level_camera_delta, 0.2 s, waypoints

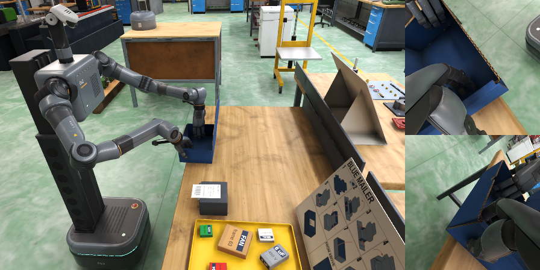R -111 800 1077, 29 95 -13, 15 9 98, 4, tips 16 48 121, 25 68 124, 6 68 124, -14 68 121. L -51 806 1334, 8 93 36, 7 -36 93, 80, tips 17 2 124, 28 -95 125, 6 -95 124, -17 -95 121. Base. Camera 843, -2 53 85, 100 4 0

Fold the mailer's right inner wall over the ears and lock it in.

R502502499500500500496t505522488i499487496m500492497r500496499 L500500500503499500484t500490500i499508500m500511500r501510500 B500500499
